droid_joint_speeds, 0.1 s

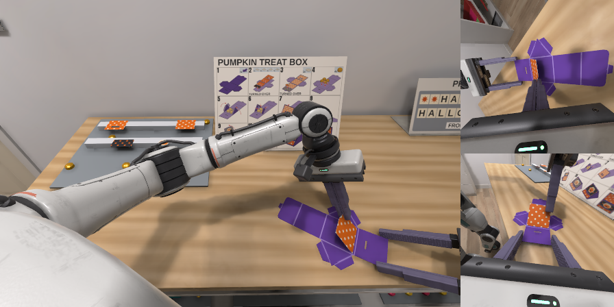R joints 28 30 -15 78 -89 90 -78, 491 -148 18, -1 85 -53, 100 1 0, 75. L joints 57 13 -53 78 72 -82 50, 518 -48 47, 0 -53 -85, -1 85 -53, 0. Torso joints 355. Base. Head 31 43. Camera 141 43 499, 63 38 -68, 52 -86 0

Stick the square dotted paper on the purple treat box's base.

[0.00, 0.00, 0.00, 0.00, 0.00, 0.00, 0.00, 0.45, 0.33, -0.31, -0.33, -0.28, -0.28, -0.40, 0.26, 1.00, 0.000, 0.000, 0.000, 0.00, 0.00, 0.00]
